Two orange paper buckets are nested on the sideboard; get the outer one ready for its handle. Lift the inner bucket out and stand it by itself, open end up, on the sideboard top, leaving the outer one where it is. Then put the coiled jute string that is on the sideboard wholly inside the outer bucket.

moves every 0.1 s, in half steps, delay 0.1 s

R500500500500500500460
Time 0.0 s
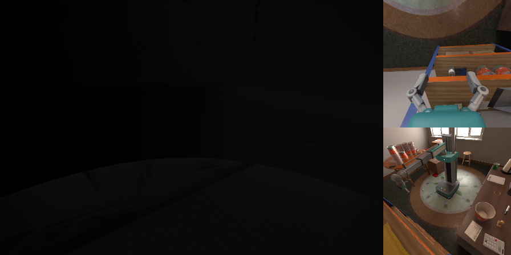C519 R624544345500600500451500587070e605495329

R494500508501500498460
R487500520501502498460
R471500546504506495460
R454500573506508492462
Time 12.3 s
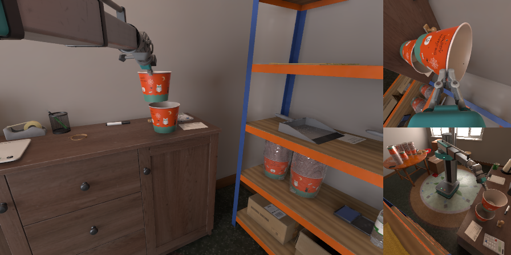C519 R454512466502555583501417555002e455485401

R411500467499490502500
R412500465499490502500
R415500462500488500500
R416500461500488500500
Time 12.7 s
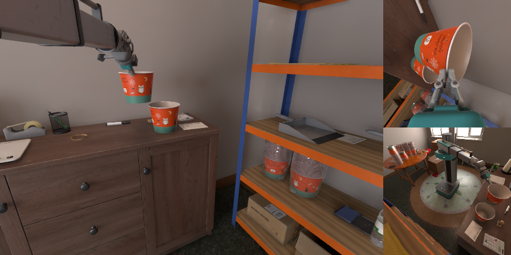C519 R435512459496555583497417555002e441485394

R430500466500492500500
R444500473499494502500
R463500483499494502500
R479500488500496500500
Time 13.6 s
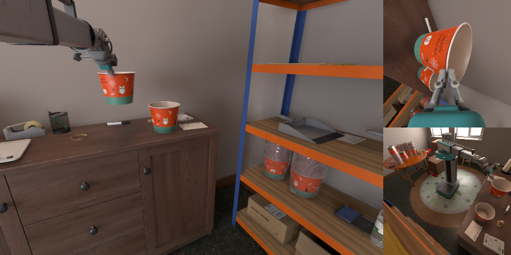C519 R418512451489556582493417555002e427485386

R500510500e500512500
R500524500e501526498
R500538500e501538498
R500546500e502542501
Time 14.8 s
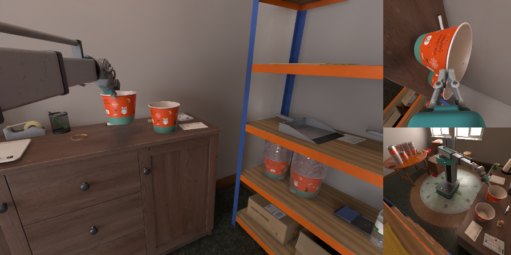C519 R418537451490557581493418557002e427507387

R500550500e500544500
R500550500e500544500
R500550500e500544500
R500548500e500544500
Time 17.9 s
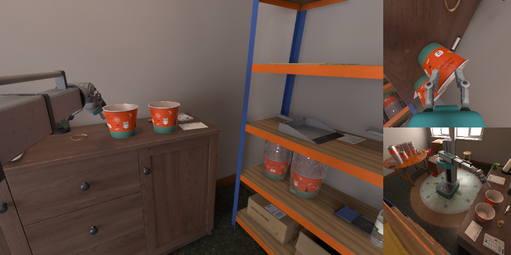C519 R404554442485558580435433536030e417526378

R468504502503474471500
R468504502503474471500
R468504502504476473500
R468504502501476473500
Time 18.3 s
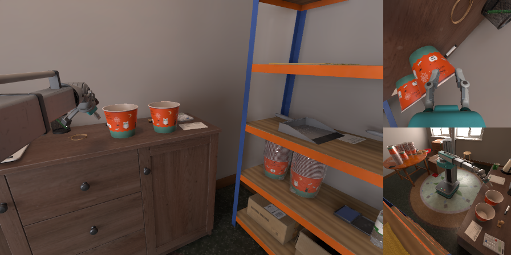C519 R397555442483559579417448520030e412526379

R468506502501476473500
R468506502501474473500
R469508501501474473500
R469508501500474472500
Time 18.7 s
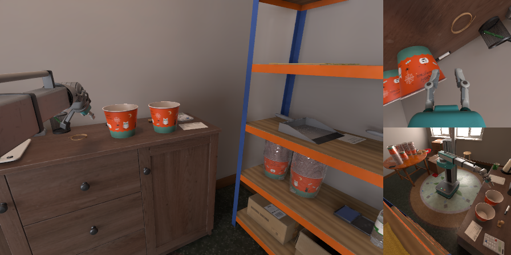C519 R390556442481562576406467503030e406526381

R467510499500474472500
R468512498497474472500
R473516496494476475500
R479518491492480478500
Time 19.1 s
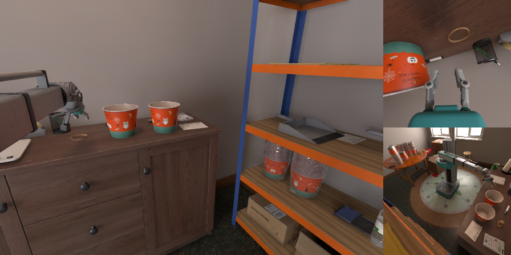C519 R383559442480566572402488484030e400526383

R484518487489482481500
R490516487490488487500
R496512489491496492500
R501506493
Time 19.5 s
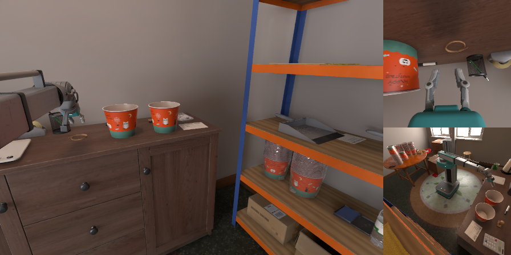C519 R380562440481574565404500472030e397526385

hold
hold
hold
R500504500
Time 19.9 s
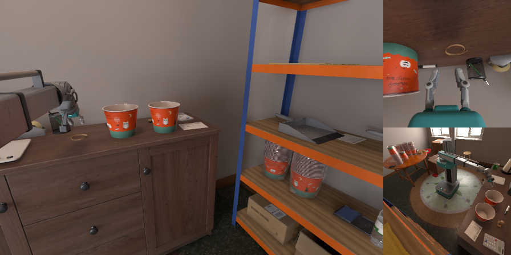C519 R380563439482576563404500472030e396526385

R500516500e502518501
R500534500e502532501
R500548500e502542504
R500556500e499546507
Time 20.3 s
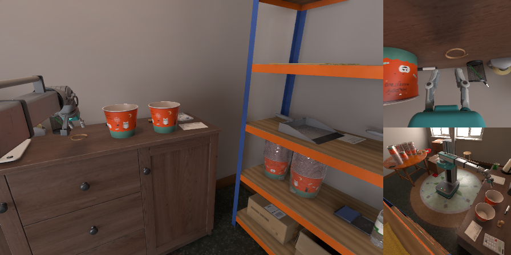C519 R380568439482576563404500472030e396530385

R500556500e499544507
R500554500e501544506
R500548500e502544501
R500534500e503540497
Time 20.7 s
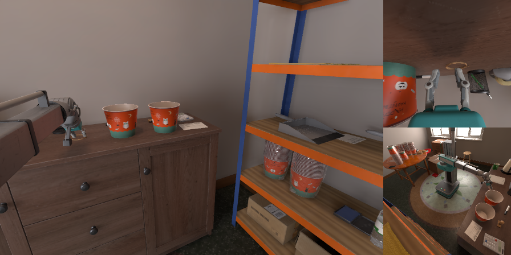C519 R380579439482577562404500472030e396540385

R500516500
hold
hold
hold
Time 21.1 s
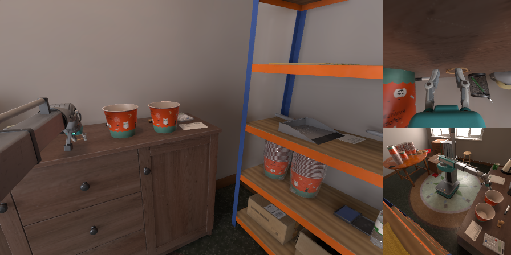C519 R380582439482576563404500472030e396545385

hold
R497498513502498501500
R495496529
R492496545502500501500
R486496556502502501500
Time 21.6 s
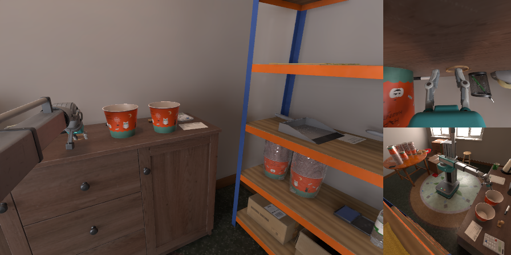C519 R379582443481575563404500471030e396545388

R485500560
R487506561498500499500
R490512554491500498500
R490516544485500496500
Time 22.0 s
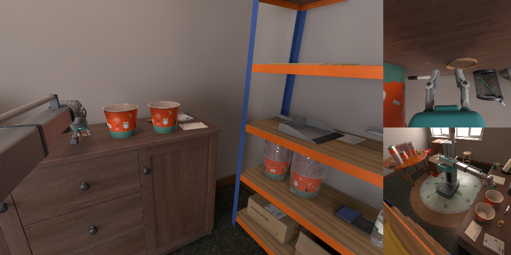C519 R376582456482576563404500472030e393545400

R493516528484498495500
R497514516485498496500
R499510507490500497500
R499506502494500498500
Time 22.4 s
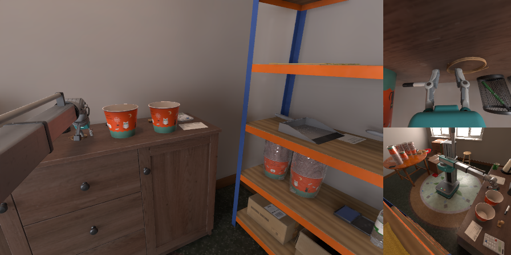C519 R375585462483583554404500471030e391545411

hold
R500502500497500500470
hold
hold
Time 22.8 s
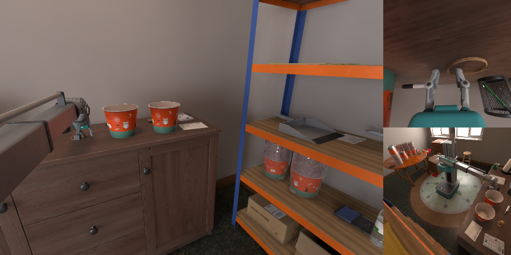C519 R375586462484584552404500471030e390545413

hold
hold
hold
hold
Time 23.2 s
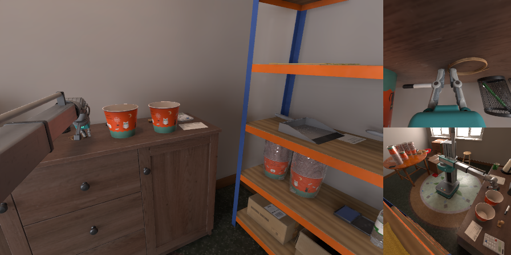C519 R375586462484584552404500471004e390545413

hold
hold
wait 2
R496498502
R496488502e497486500
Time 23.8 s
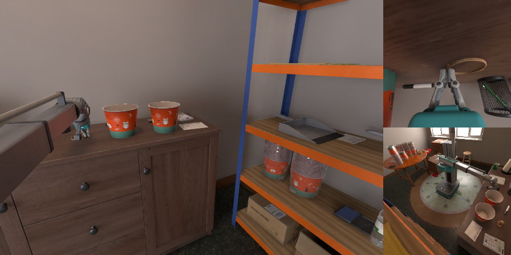C519 R375586462484584552404500471001e390545413

R497476503e499476502
R500464500e500466500
R500456500e501460496
R500446500e502456494
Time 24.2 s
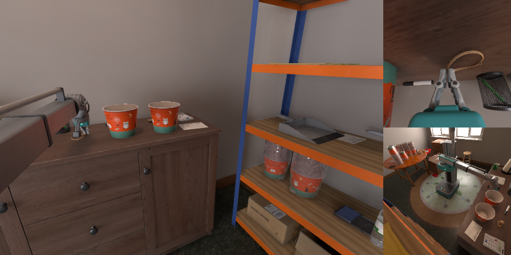C519 R375581462484584552404500471001e390540413

R501442498e503456493
R501444498e502456494
R500444500e501456496
R500446500e500456497
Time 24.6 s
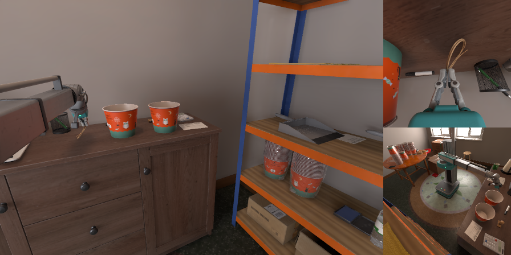C519 R375571462484583553404500471001e390530412

R500446500e498456499
R500444500e500456497
R500444500e500456497
R500446500e501456498
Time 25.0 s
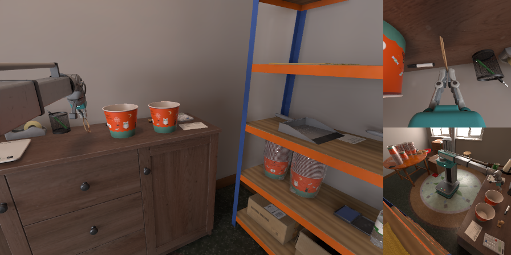C519 R375562462484583553404500471001e390520412

R500446500e500456500
R500444500e500456497
R500446500e501456498
R500446500e500456500
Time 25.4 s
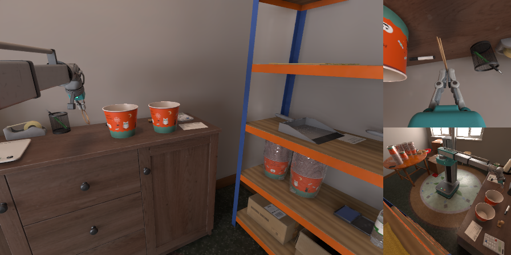C519 R375551462484583554404500471001e390510412

R500446500e500456500
R500446500e501456498
R500446500e501456498
R500446500e501456498
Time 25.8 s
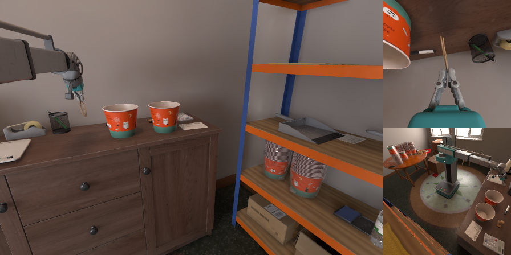C519 R375541462484583553404500471001e390500412

R500452500e500456500
R500460500e499458504
R500474500e499472502
R500488500500500500500
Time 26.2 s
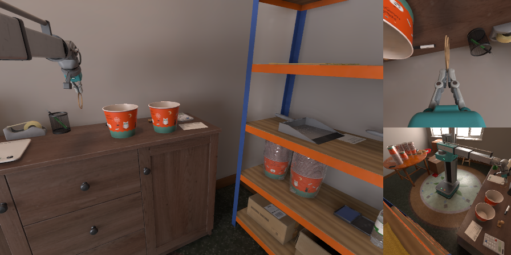C519 R375532462484584552404500471001e390490413

hold
hold
hold
hold
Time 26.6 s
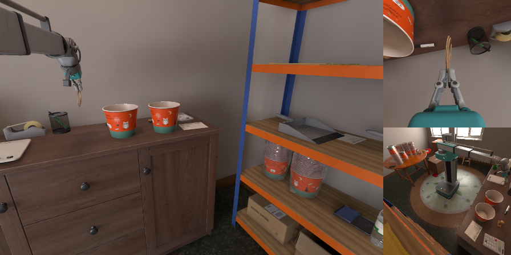C519 R375530462484584552404500471001e390489413

hold
hold
hold
hold
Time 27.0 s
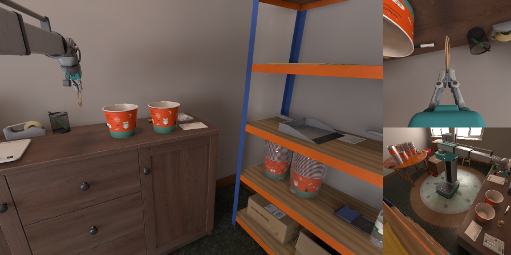C519 R375530462484584552404500471001e390489413

hold
hold
hold
hold
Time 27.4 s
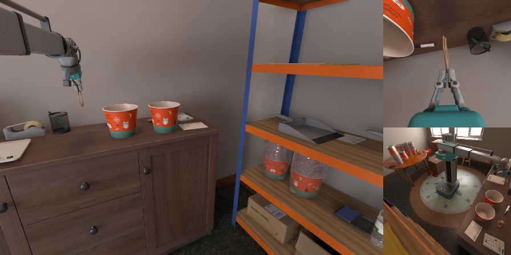C519 R375530462484584552404500471001e390489413

hold
hold
hold
hold
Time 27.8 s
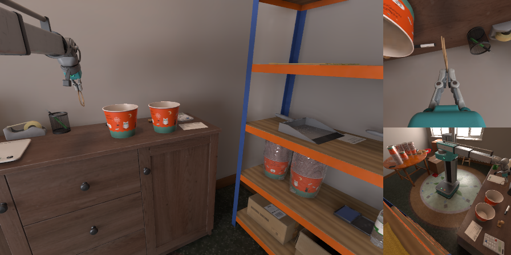C519 R375530462484584552404500471001e390489413

hold
hold
hold
hold
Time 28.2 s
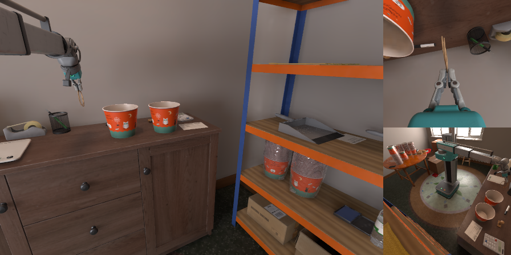C519 R375530462484584552404500471001e390489413

hold
hold
hold
hold
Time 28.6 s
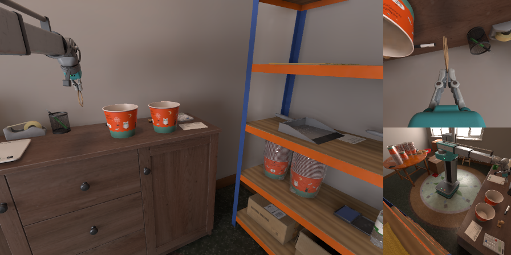C519 R375530462484584552404500471001e390489413

hold
hold
hold
hold
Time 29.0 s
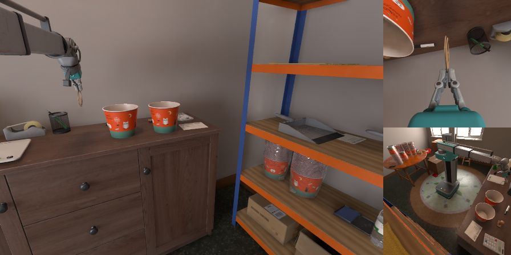C519 R375530462484584552404500471001e390489413

hold
hold
hold
hold
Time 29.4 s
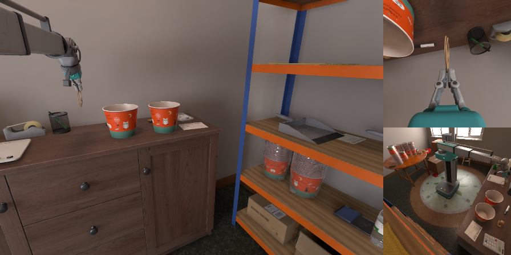C519 R375530462484584552404500471001e390489413

hold
hold
hold
hold
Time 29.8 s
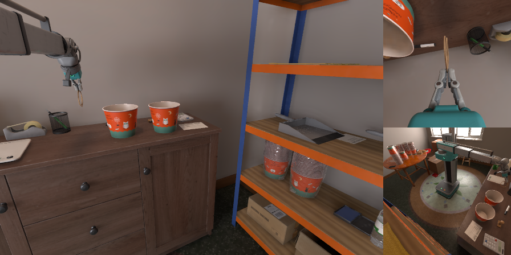C519 R375530462484584552404500471001e390489413

hold
R510498503502502501500
R525496510504504501500
R549492519507506501500
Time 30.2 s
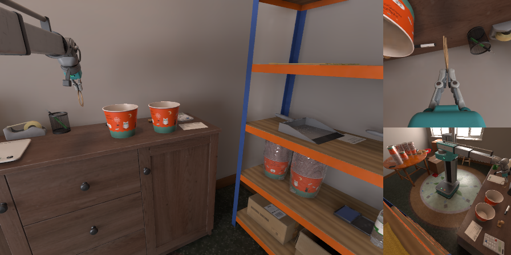C519 R375530462484584553404500472001e391489413

R568490527510508503500
R585490535510510503500
R594492540509512502500
R600494542506512499500
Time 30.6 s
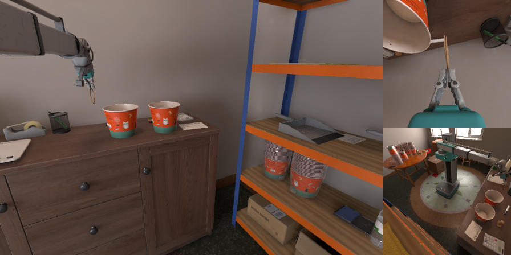C519 R389528468486580559403500477001e402489415

R601496540503512500500
R601498537502512501500
R601500537500512500500
R602504536498512499500
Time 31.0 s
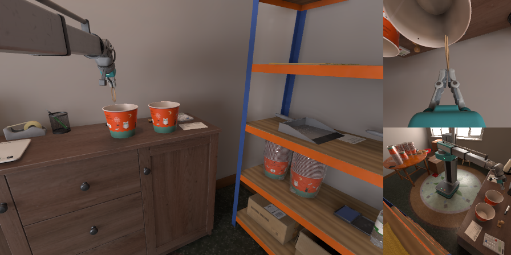C519 R411527477491578562401499486001e419489422

R600506535494512498500
R602508533491510498500
R603510532488510498500
R603516529484512500500
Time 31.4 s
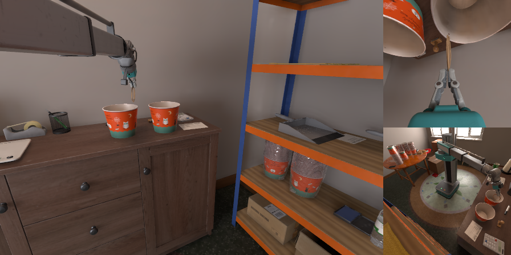C519 R433528484497581559400500494001e437489431

R600520529480512499500
R595522525474510500500
R586524521469508501500
R568522514463506501500
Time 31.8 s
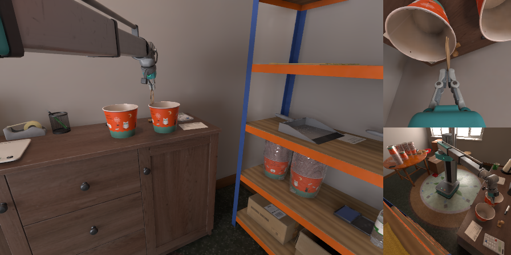C519 R454532490501589546400500502001e454489443

R547520509463506501500
R525514504469504501500
R510510500476502501500
R504504498484500500500
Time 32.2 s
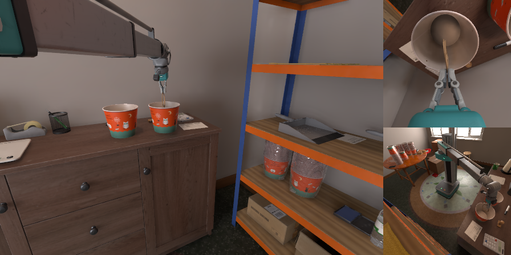C519 R466537493502597522400500507001e464489457

R501502498490500500500
hold
hold
hold
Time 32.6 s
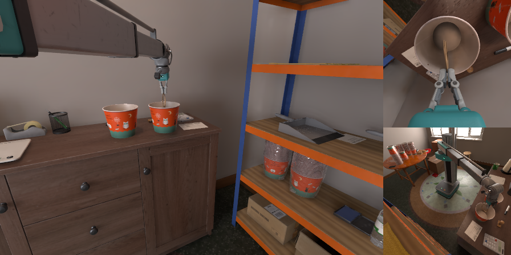C519 R466537493501599514400500507001e465489461

hold
R500502500
R500512500e502512501
R500526500e502528501
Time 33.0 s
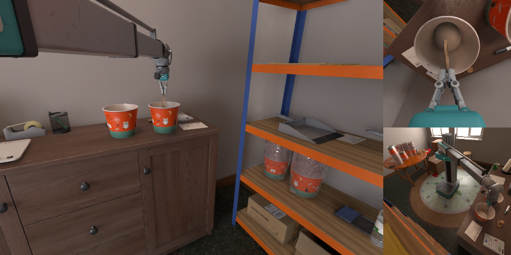C519 R466537493501599514400501507001e465489461

R500542500e502538501
R500552500e502544504
R500558500e502544504
R500558500e502544504
